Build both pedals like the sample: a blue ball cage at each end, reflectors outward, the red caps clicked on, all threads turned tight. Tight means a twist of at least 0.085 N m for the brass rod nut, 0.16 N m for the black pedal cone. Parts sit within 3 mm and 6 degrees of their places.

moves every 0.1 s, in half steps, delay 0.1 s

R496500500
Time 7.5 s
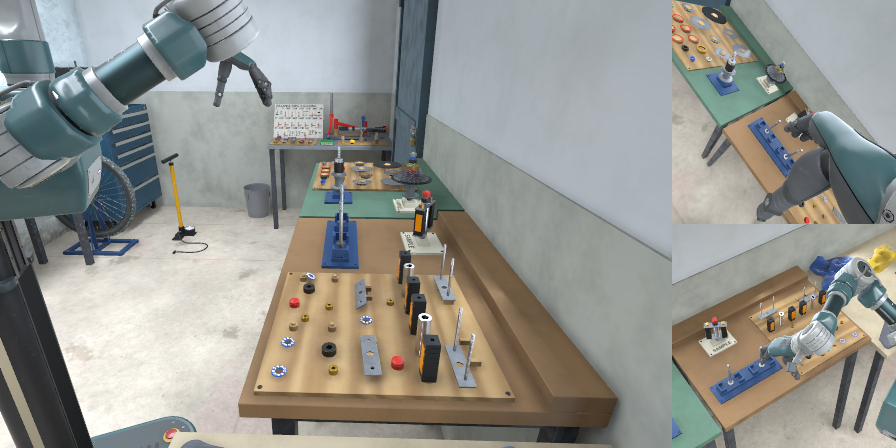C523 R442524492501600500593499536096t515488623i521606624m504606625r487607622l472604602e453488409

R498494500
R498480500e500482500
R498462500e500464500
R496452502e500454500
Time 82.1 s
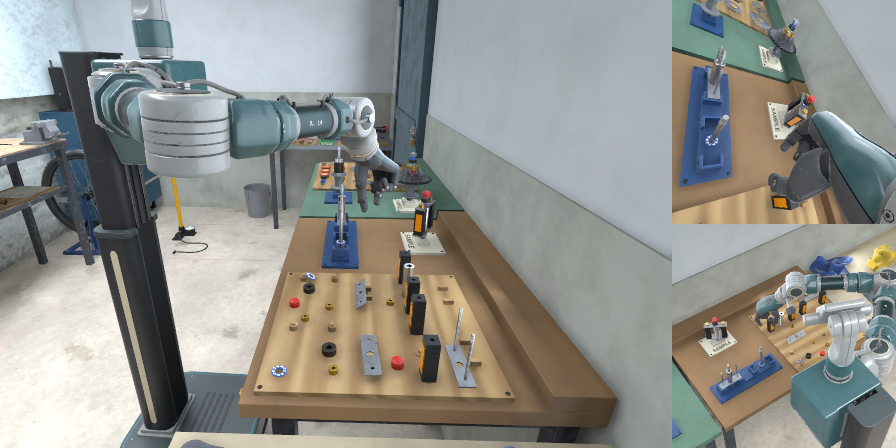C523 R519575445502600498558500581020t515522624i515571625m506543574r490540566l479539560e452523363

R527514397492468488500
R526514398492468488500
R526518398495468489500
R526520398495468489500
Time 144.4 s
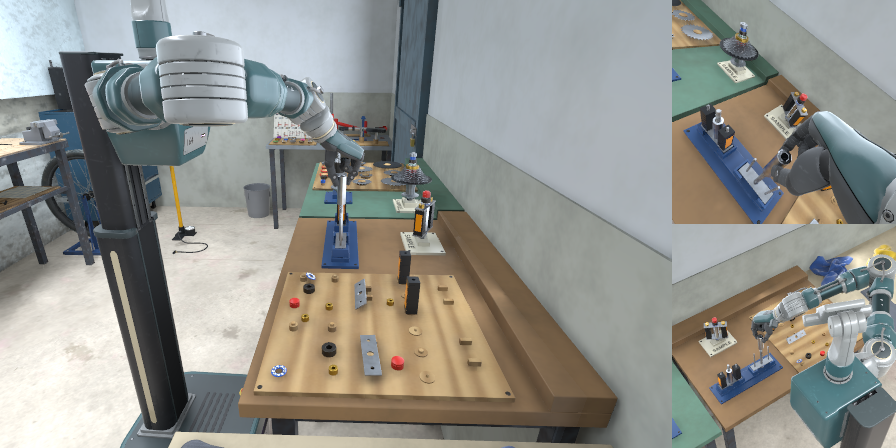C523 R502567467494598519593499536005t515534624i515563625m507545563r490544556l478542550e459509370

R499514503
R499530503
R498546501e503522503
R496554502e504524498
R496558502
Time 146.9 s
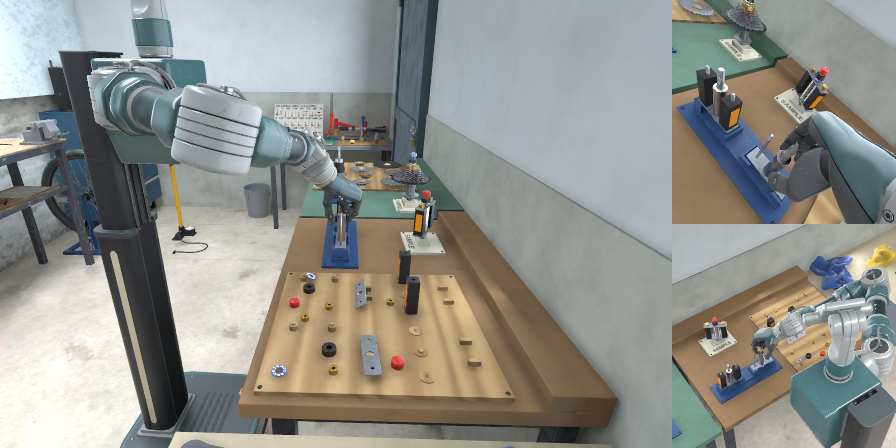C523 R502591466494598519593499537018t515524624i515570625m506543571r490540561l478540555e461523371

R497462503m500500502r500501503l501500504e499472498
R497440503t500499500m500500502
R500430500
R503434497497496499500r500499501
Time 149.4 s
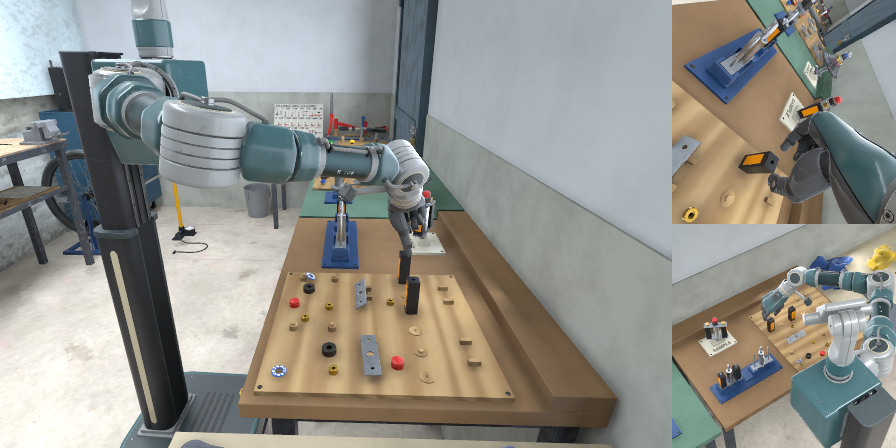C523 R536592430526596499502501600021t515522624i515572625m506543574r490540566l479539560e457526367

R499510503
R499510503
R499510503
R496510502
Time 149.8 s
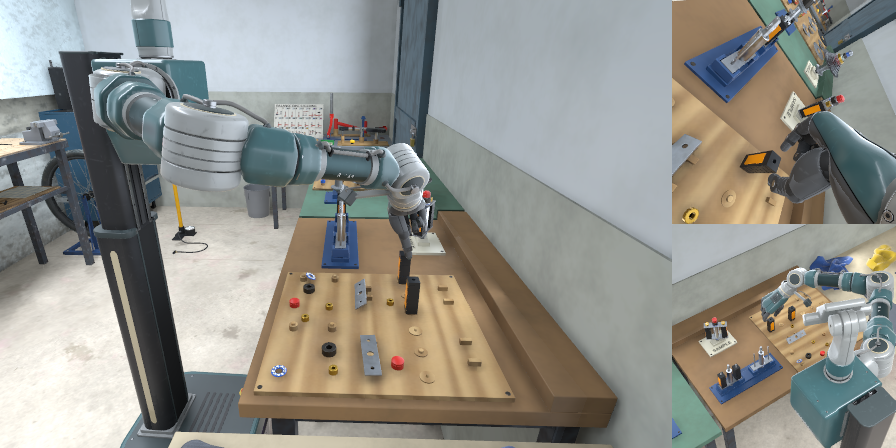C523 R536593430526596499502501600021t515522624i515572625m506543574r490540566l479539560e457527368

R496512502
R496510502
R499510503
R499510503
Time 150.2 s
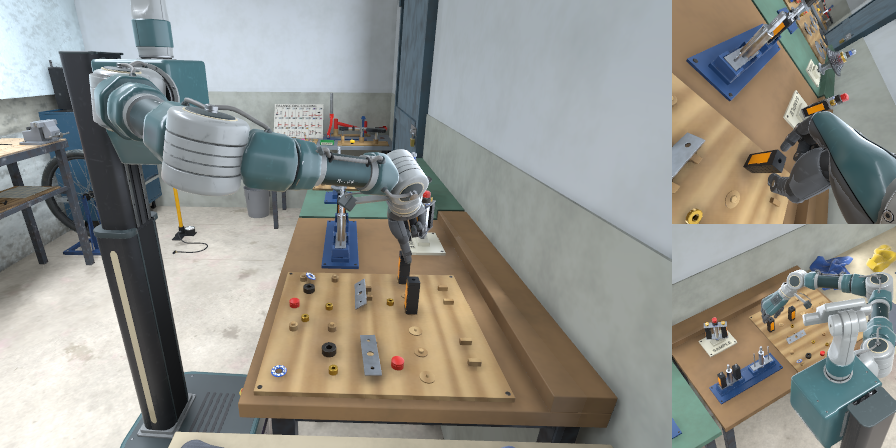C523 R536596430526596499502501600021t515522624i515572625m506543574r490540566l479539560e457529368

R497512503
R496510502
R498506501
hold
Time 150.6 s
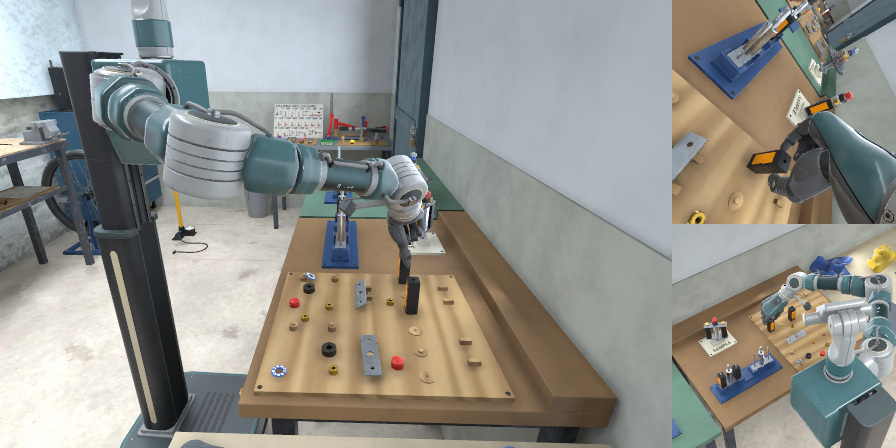C523 R536598430526597499502501600021t515522624i515572625m506543574r490540566l479539560e457530368

hold
hold
Rt500505500i500495500
hold
Rt500505500i500495500
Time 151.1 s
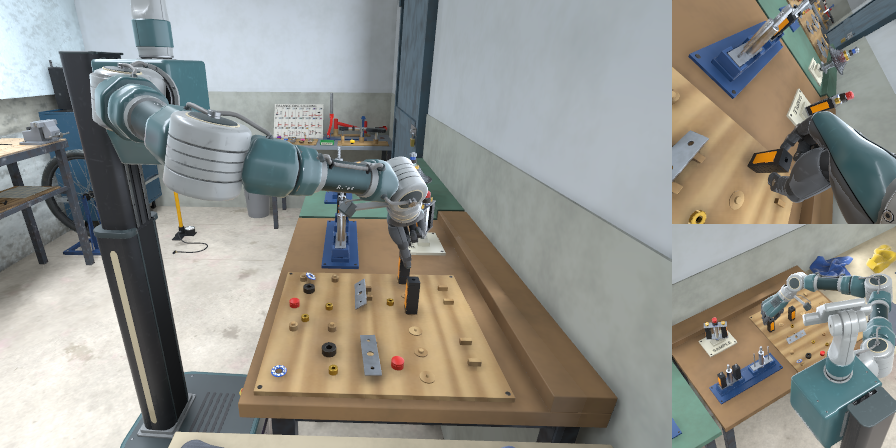C523 R536599430526596499502501600017t515525624i515570625m506543574r490540566l479539560e457530368

Rt500504500i500495500
Rt500504500i500495500
Rt500504500i500495500
Rt500503499i500496499
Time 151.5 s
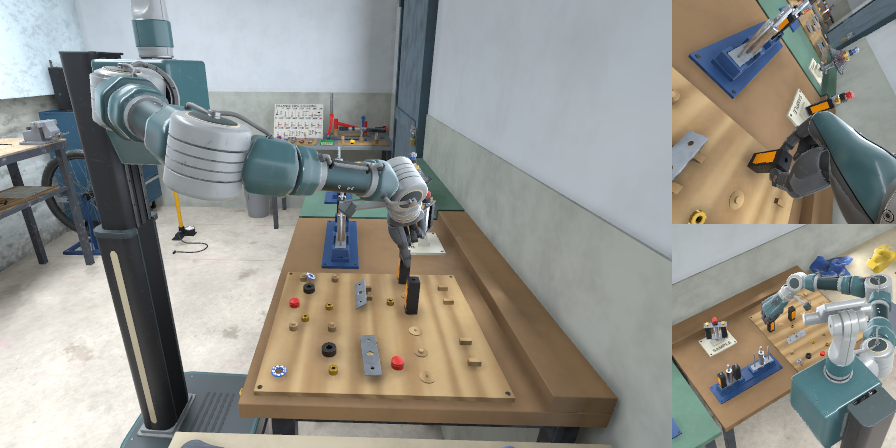C523 R536599430526596499502501600011t515529625i515565626m506543574r490540566l479539560e457530368

Rt501511497i502489497m500500498r500500498l500500498
Rt502518494i503482494m500500497r500500497
Rt502520493i503481493m500500497r500500497l501500497
Rt502520494i503480493m500500497r500500497
Rm500500497r500500497l501501497
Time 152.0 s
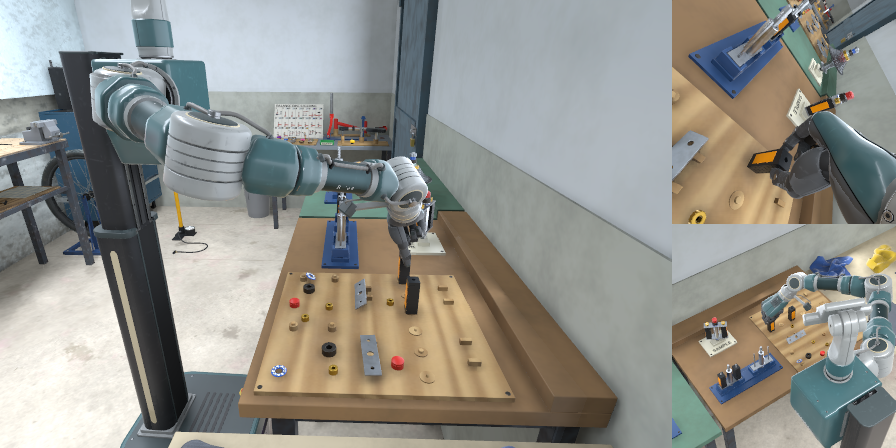C523 R536599430526596499502501600008t516530624i515564625m506543571r490540563l479539557e457530368

Rm500500497r500500497
Rm500500497r500500497l500500498
Rm500500497r500501497l500500498
R497488503
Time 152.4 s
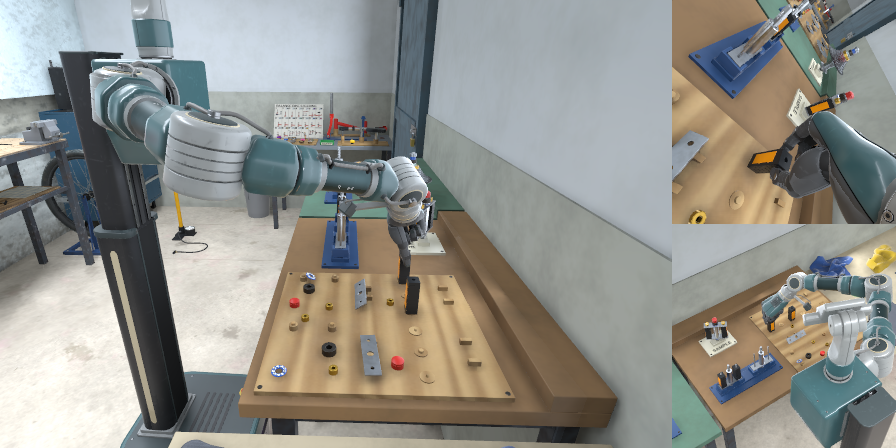C523 R536599430526596499502501600008t515530624i516563625m506543568r490540560l479540554e457530368

R497470503m500500497r500501498l500501498e501482497
R497444503e500472496
R496420506500504500500e497462493
R490404511500510500500m500501499r499501499l500501499e490452487
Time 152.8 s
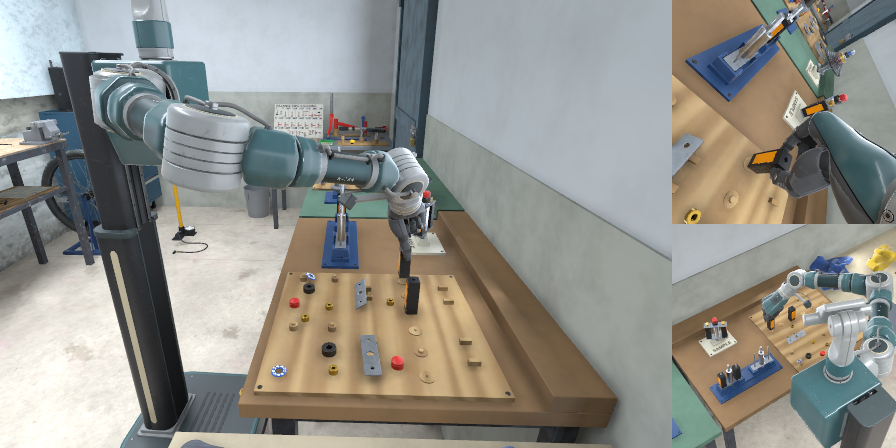C523 R536593430526596499502501600008t515530624i515563625m506543564r491541557l479541552e457527368

R483396521500518500500
R474396534500530500500
R468400546500542500500
R459416554498550501500
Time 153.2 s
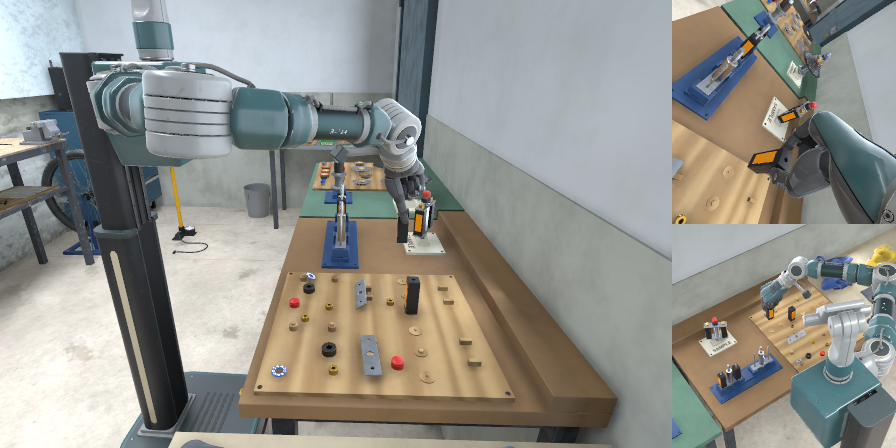C523 R533573434526596495516500599009t515530624i515563625m506544563r490542556l478542551e454516365

R457432560498556501500
R456446562501558502500
R454458563501560502500
R454464563500562500500
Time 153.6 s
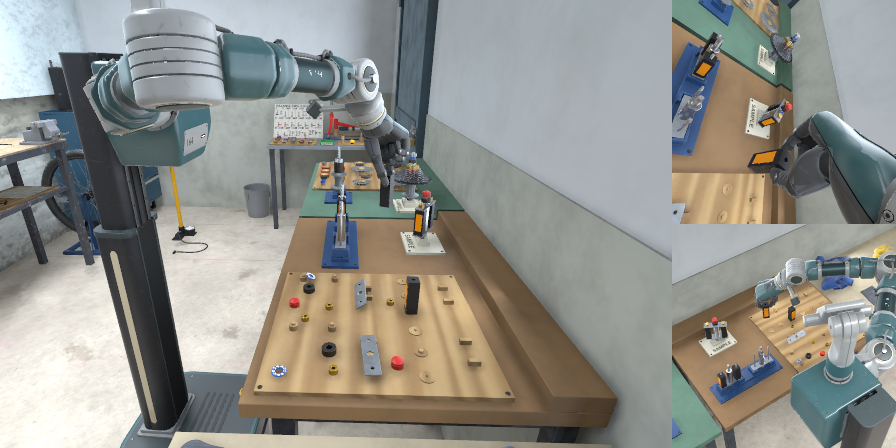C523 R525558445523596485551501586009t515530624i515563625m506544563r490542556l478542551e453502366

R453472566500564500500
R451478571502568499500
R449490572502570499500
R449500572502570499500
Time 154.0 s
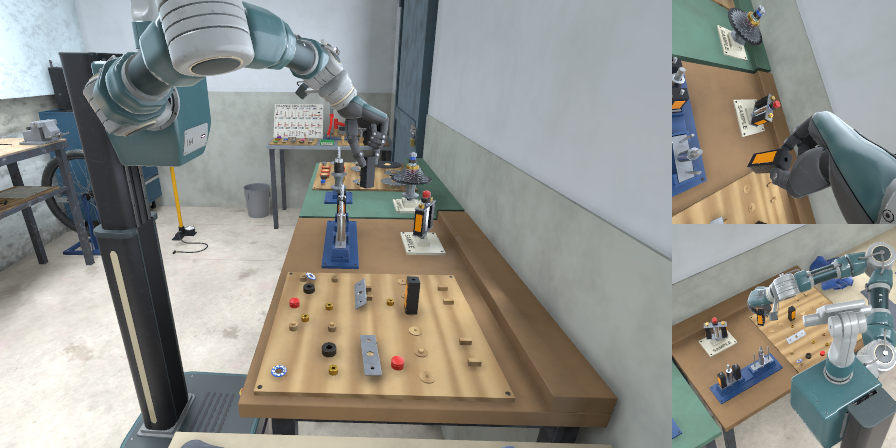C523 R515552457515596477583501555009t515530624i515563625m506544563r490542556l478542551e461492378

R453518566500566500500
R457532560500560500500
R466548546500546500500
R477556531500532500500
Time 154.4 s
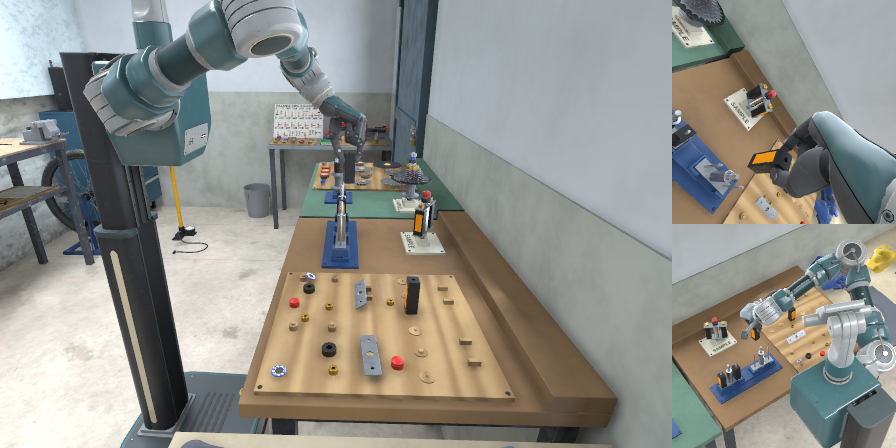C523 R506555471504596473599499512009t515530624i515563625m506544563r490542556l478542551e473487400

R487552515500518500500
R494540507
R497522503
hold
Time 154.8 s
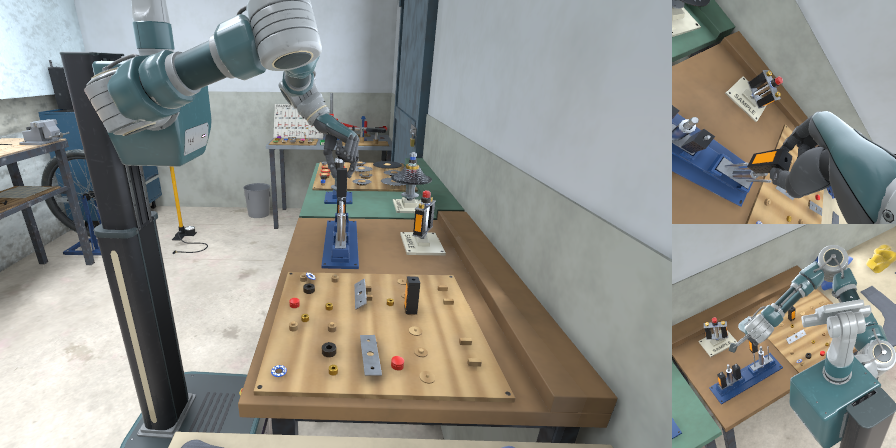C523 R503565475500596473600499496009t515530624i515563625m506544563r490542556l478542551e478492410

hold
hold
R498502501
R498504501
R498506501502500499500
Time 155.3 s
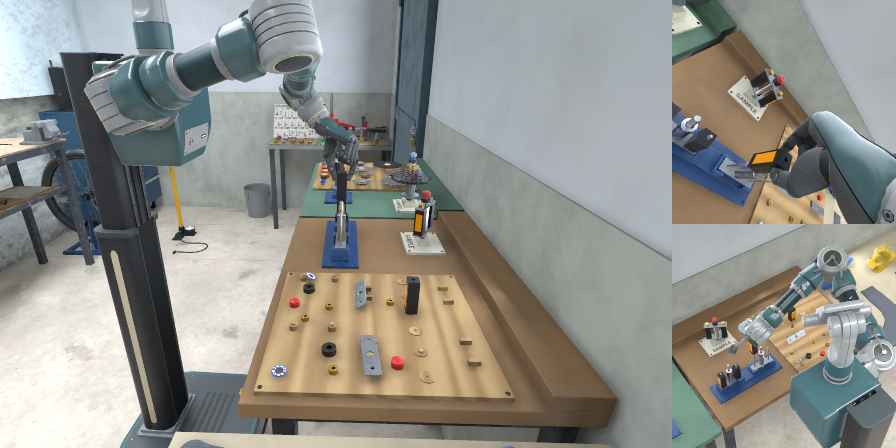C523 R503566475500596473600499497009t515530624i515563625m506544563r490542556l478542551e479493410

R496508502
R496510502
R499510503e503500505
R499510503
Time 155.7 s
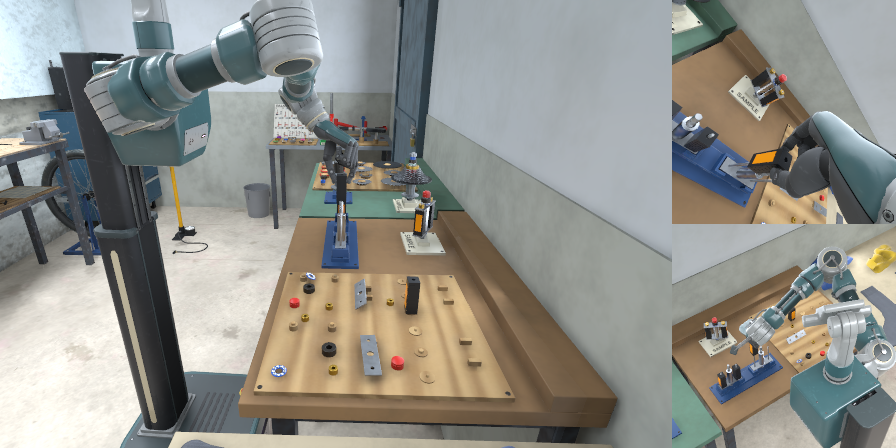C523 R503568474500597474600499497009t515530624i515563625m506544563r490542556l478542551e479494409

R499508503
R496508502
R497508503
R497508503
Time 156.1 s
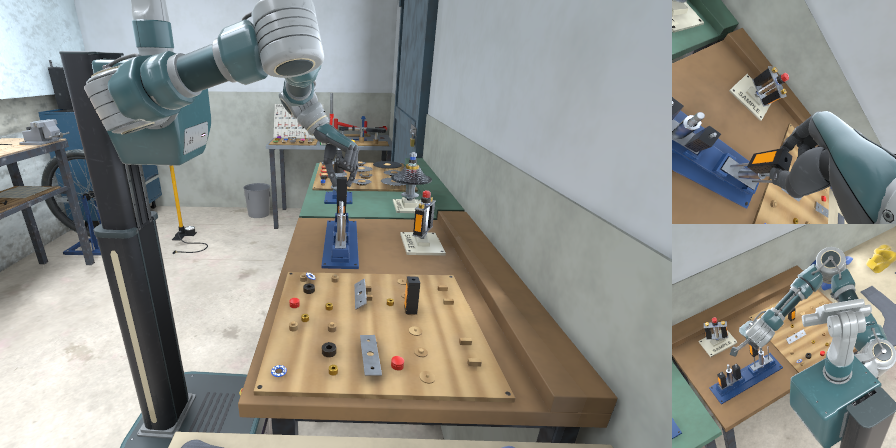C523 R503570474500597474600499497009t515530624i515563625m506544563r490542556l478542551e479494410

R499506503
hold
hold
hold
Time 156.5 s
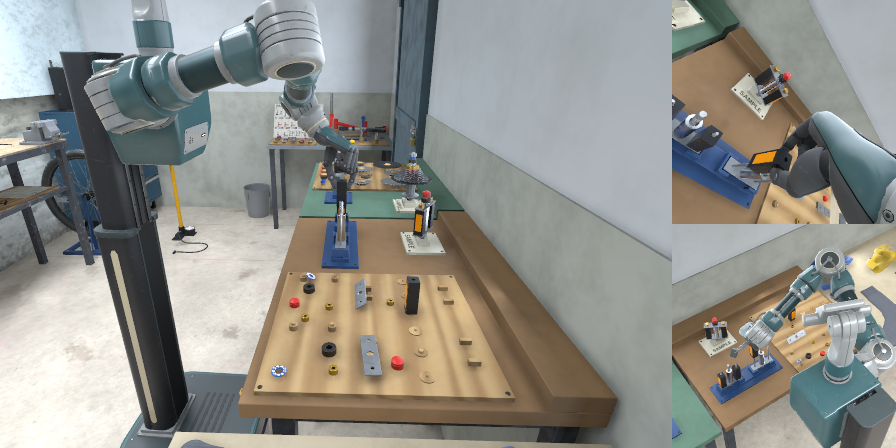C523 R503571475500597474600499497009t515530624i515563625m506544563r490542556l478542551e480495410

R496514502
R498532501
R499550503
R499558503
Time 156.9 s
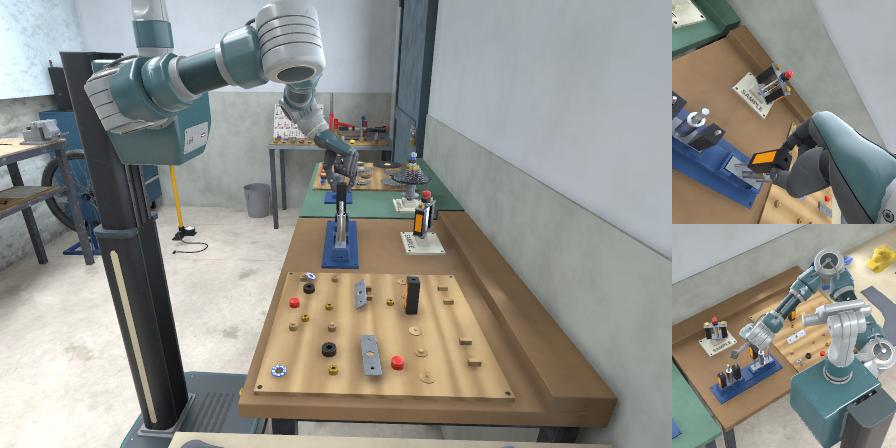C523 R503574474500597474600499497009t515530624i515563625m506544563r490542556l478542551e480497411

R497560503e511536515
R496554502e509530514
R498542501
R498528501
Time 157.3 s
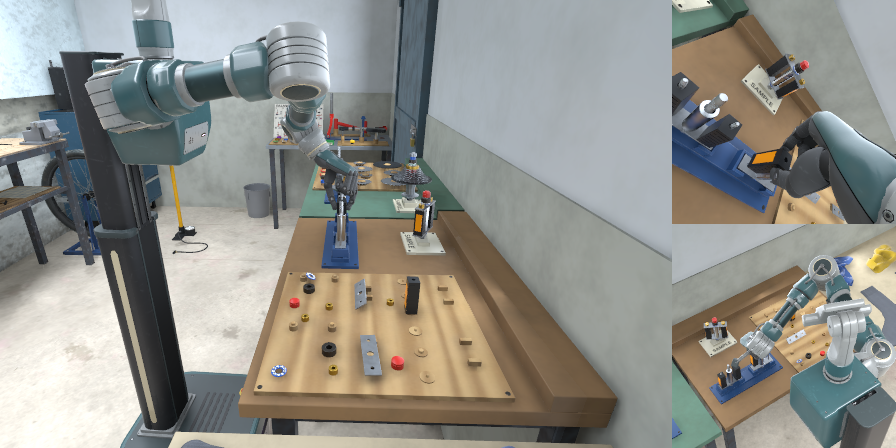C523 R503586474500597474600499497009t515530624i515563625m506544563r490542556l478542551e483504413

R498514501
hold
hold
hold
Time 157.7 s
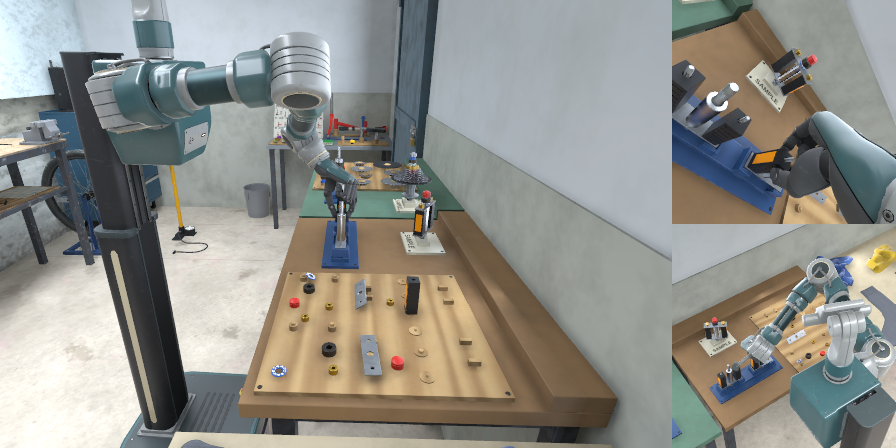C523 R503590474500597474600499497009t515530624i515563625m506544563r490542556l478542551e483507414

R499500503500502500500t501510497i502490497r500501500
Rt499500500i500499500r500500499
R499500503500502500500t500499500i500501500r500499500
Rt500499500i499501500r500499500
Rt501499500i500502500
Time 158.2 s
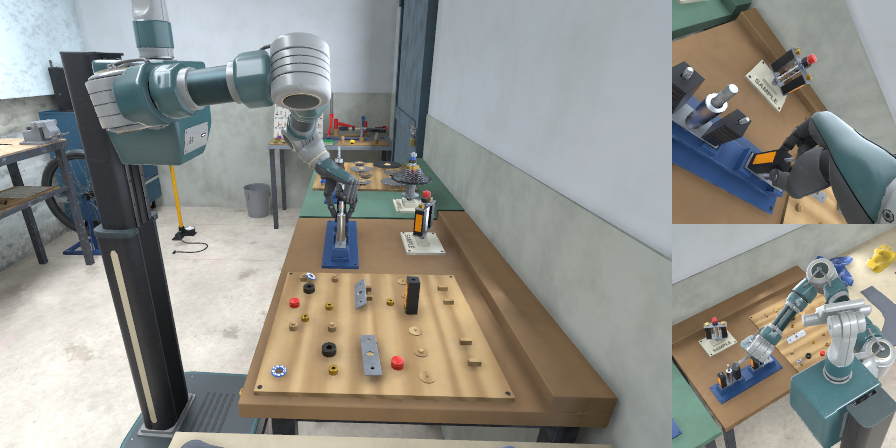C523 R503590474500597474600499495012t515528625i516565626m506544563r490541556l478542551e483507414

Rt500498500i500502500r500501500
Rt500493500i500506500m500500503r500499502l500499503
Rt500494500m500500506r500499506
Rt500497500m500500506r500499504l501498506
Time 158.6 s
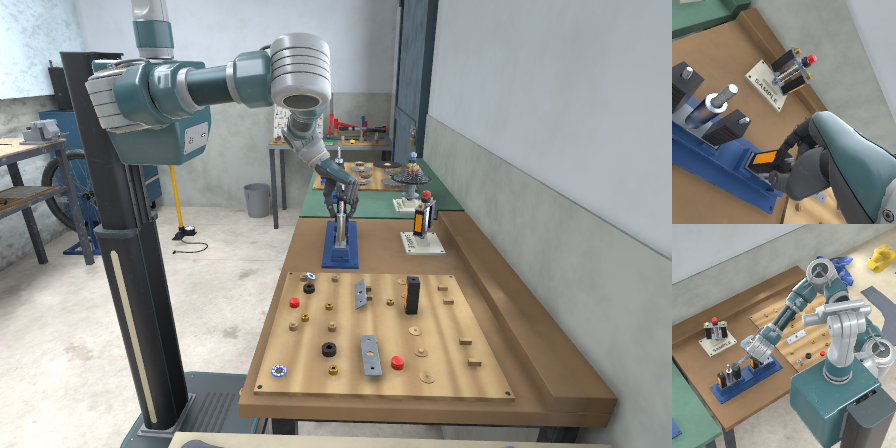C523 R503590474500597474600499495018t515524625i515570626m506544565r490541557l478541552e483507414

Rm500500506r500500503
Rm500499505r500501504l500500503
Rl500500502
Rm500500502r500500502l500500502
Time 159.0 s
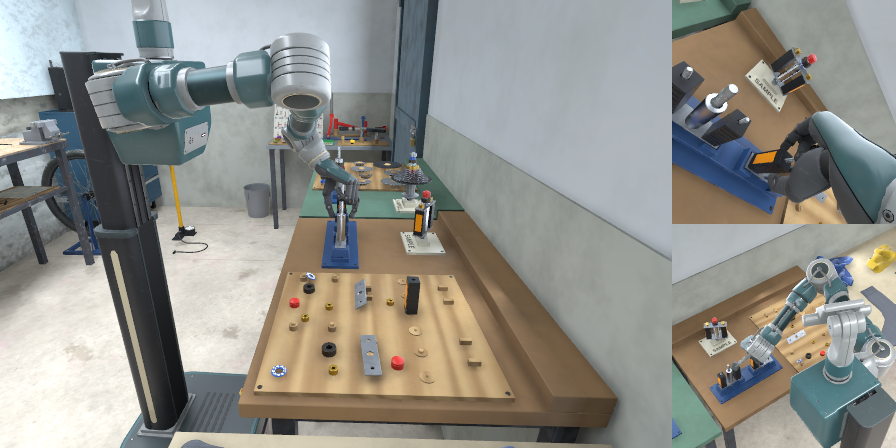C523 R503590474500597474600499495021t515522625i515572626m506543573r490541563l478540558e483507414

Rr500500502
hold
R496490502r500499501
R496474502
R498450501
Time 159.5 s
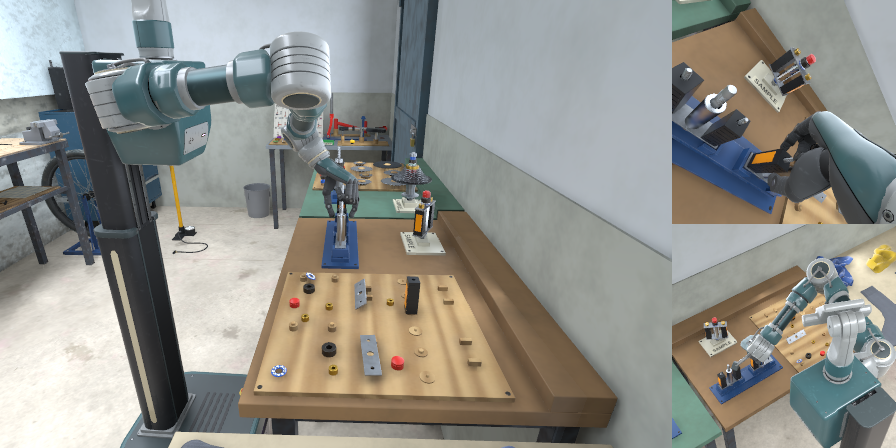C523 R503589474500597474600499495021t515522625i515572626m507544574r490540566l478539559e483507414

R499430498500502500500e487454486
R504418489502508499500
R512420473506518499500
R521432451511530499500
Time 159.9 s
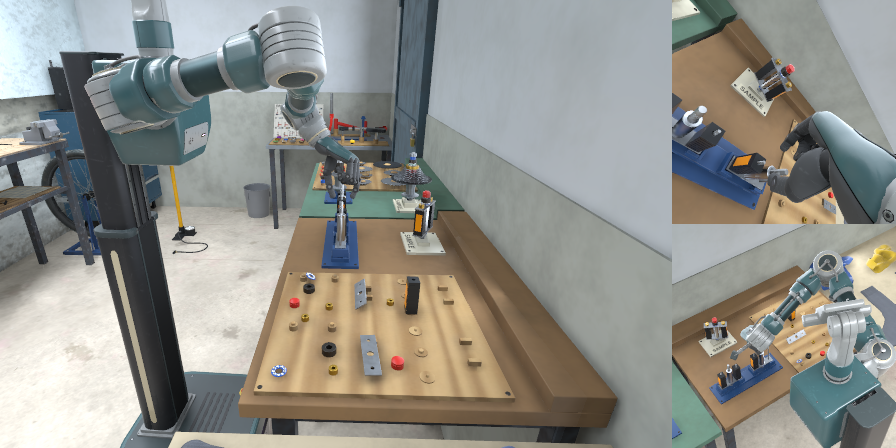C523 R504575473500597475600498492021t515522625i515572626m507544574r490540566l478539559e481498411

R532446430516544497500
R538460414519552493500e466490427
R539476407521558493500
R540486405519560489500
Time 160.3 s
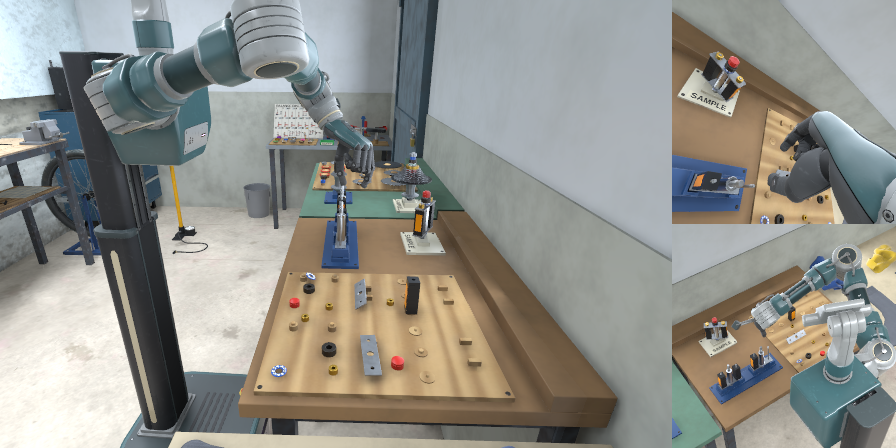C523 R510565458497599488592498460021t515522625i515572626m507544574r490540566l478539559e475495397

R541498402518560487500
R541506402517560484500e469522442
R539514403516560482500e471522452
R539520407513560481500e477526460
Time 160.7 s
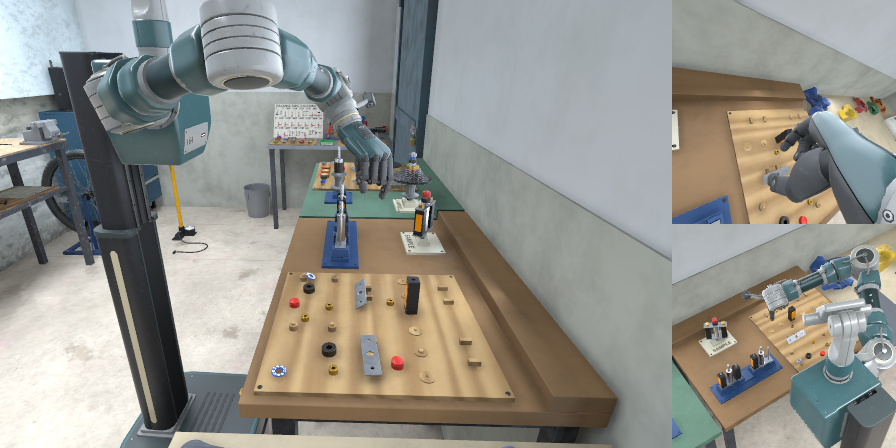C523 R519565437505600503566499425021t515522625i515572626m507544574r490540566l478539559e468498383

R538526410511558482500e480528465
R536532411509556481500
R535542413506556480500
R532552421503552479500
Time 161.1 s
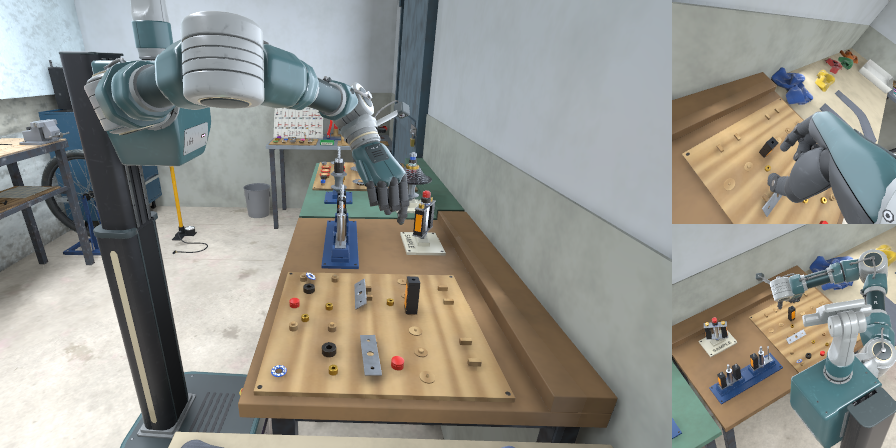C523 R528571418520598506530499405021t515522625i515572626m507544574r490540566l478539559e463504376

R528564432502544481500
R520568449500534487500e507538501
R514566467500524491500e510530507
R507556486499512494500
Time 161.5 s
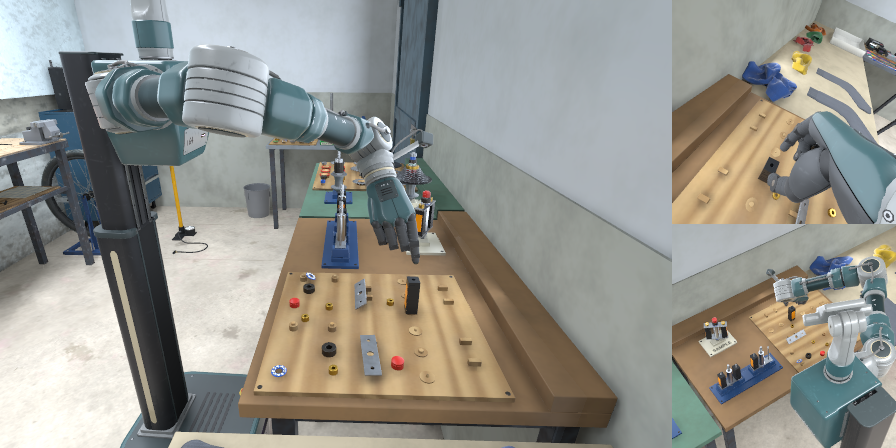C523 R534584404532595499501499400021t515522625i515572626m507544574r490540566l478539559e464512374

R500544496
R498526501
R496512502500500500500
hold
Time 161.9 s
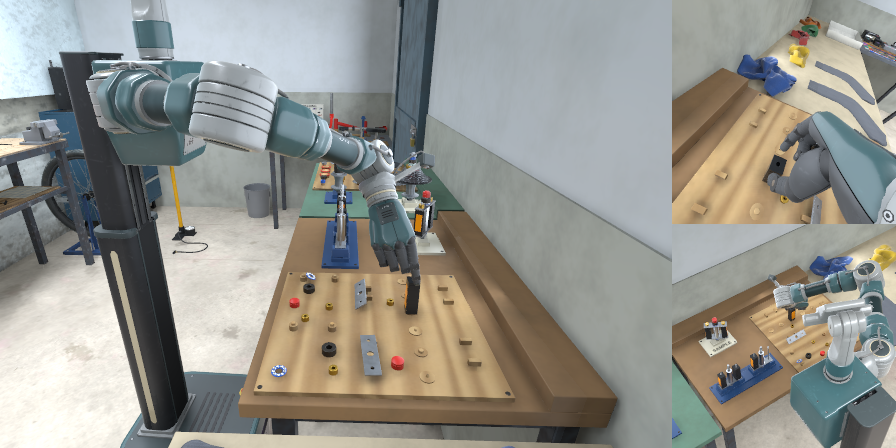C523 R535592403534594498498499400021t515522625i515572626m507544574r490540566l478539559e465517375

R499498503
hold
R499500503
R499504503
R497510503
R497510503
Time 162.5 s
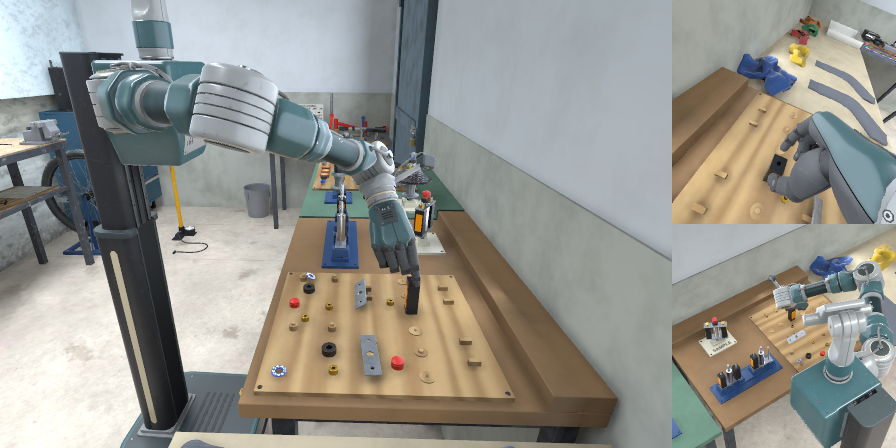C523 R535593403534594498498499400021t515522625i515572626m507544574r490540566l478539559e465517376

R498510501
R498510501
R499512503
R497510503
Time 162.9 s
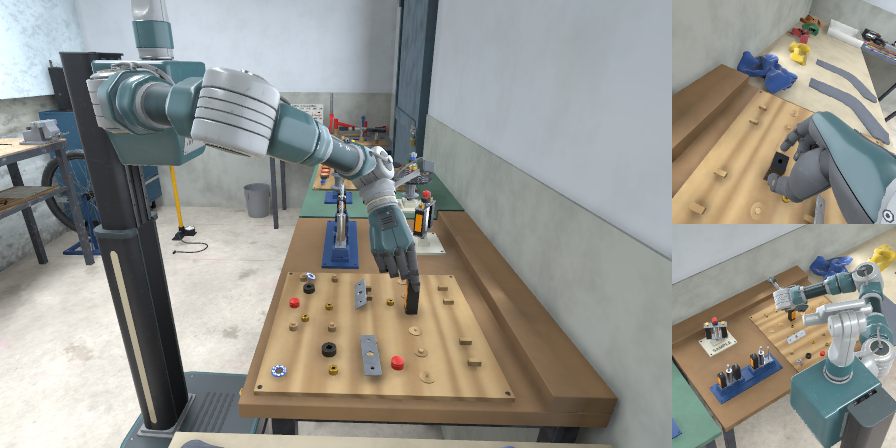C523 R535595403534594498498499400021t515522625i515572626m507544574r490540566l478539559e466519376

R497510503
R496510502
R498510501
R498508501
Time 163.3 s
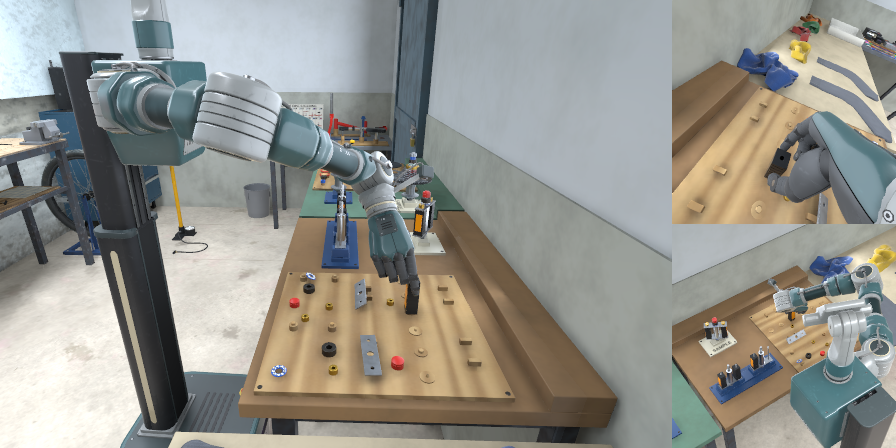C523 R535598403534594498498499400021t515522625i515572626m507544574r490540566l478539559e466520376

R499506503
hold
hold
hold
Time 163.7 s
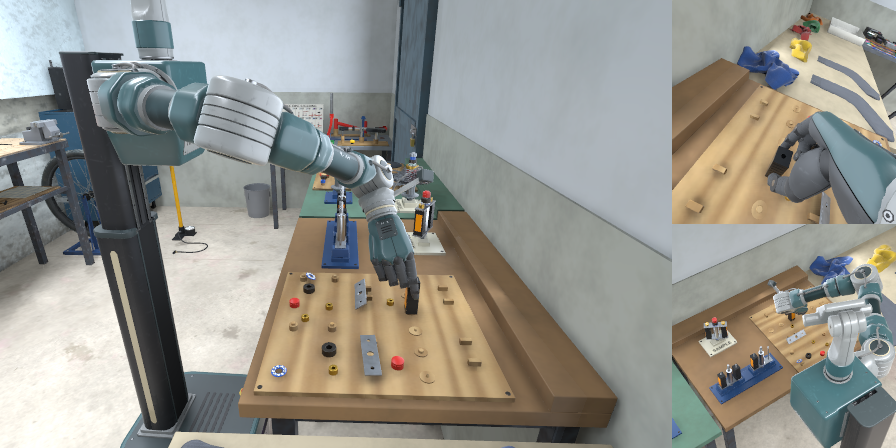C523 R535599403534594498498499400021t515522625i515572626m507544574r490540566l478539559e466521377

Rt500505500i500494500
hold
Rt500505500i500493500
Rt500505500i500493500
Ri500493500
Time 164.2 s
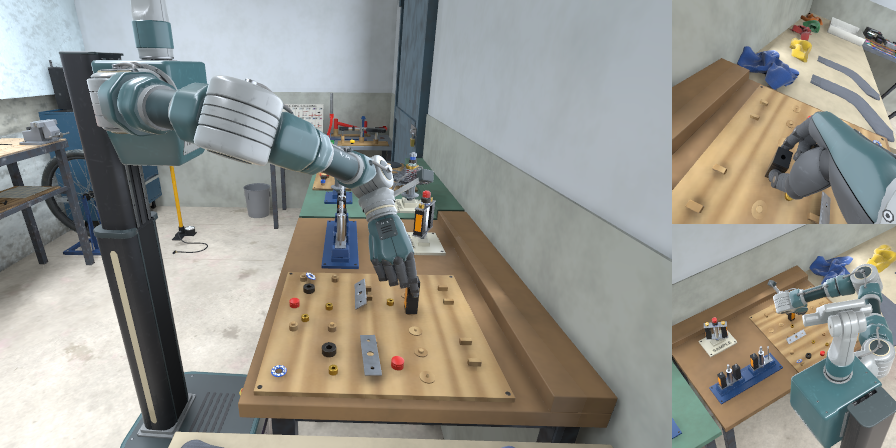C523 R535599403534594498498499400012t515528625i515566626m507544574r490540566l478539559e466521377

Rt500502499i501495498
Rt501510497i502489496m500500499r500501498l500500499
Rt501518494i503483493m500500497r500500497l501500497
Rt502522493i503481493r500500497
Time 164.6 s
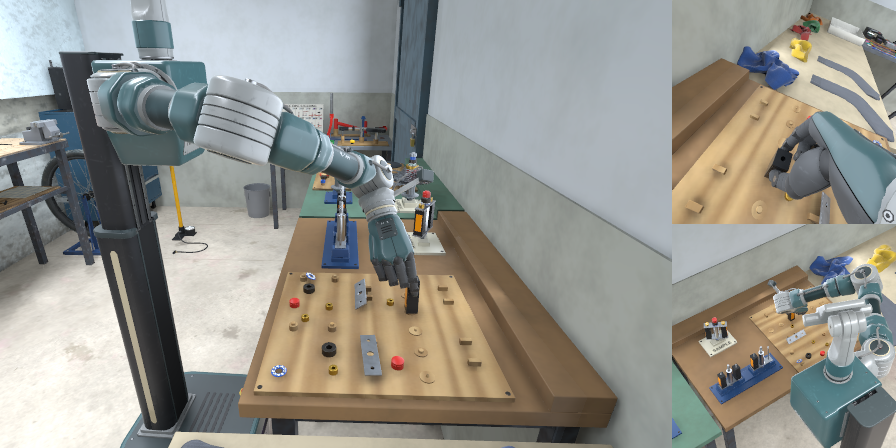C523 R535599403534594498498499400010t515528624i516562625m507544573r490540565l478539559e466521377

Rm500500497r500500497l501501497
Rm500500497r500500497
Rm500500497r500500497l500500498
Rm500500497r500500497l500500498
